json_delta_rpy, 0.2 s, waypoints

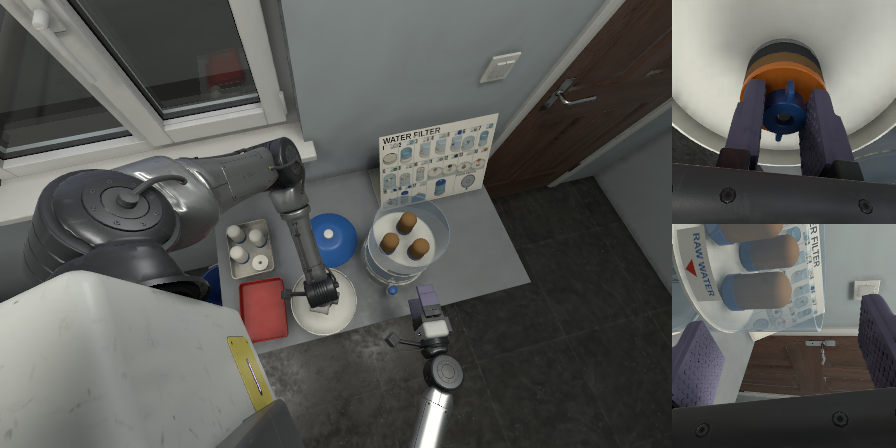R 419 22 1069, 37 91 -20, 7 18 98, 94. L 207 162 905, 0 0 -100, 65 76 0, 27. Base. Head 60 69. Camera 188 48 1820, 18 31 -93, 87 -50 0

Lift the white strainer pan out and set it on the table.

{"right": {"position": {"x": 0.2, "y": 0.1, "z": -0.1}, "rotation": {"roll": -0.1, "pitch": 0.1, "yaw": 0.0}}, "left": {"position": {"x": -1.4, "y": -0.4, "z": -28.0}, "rotation": {"roll": 0.0, "pitch": -0.1, "yaw": 0.0}, "grip": 0.17}, "head": {"pan": -0.1, "tilt": 0.0}}
